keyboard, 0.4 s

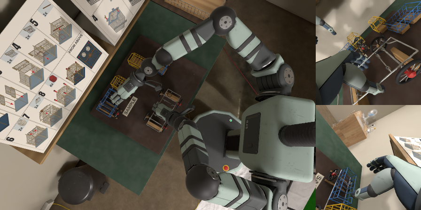R -153 888 201, -38 92 -4, -65 -30 -70, 68, tips 13 -1 104, 18 79 105, 4 79 105, -10 80 102. L 30 996 165, 5 98 17, 85 4 -53, 60, tips 13 0 105, 17 -77 105, 4 -69 106, -11 -72 102. Base. Camera 1099, 0 98 18, 100 0 0

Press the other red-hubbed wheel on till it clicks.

L> f18 w3 x15
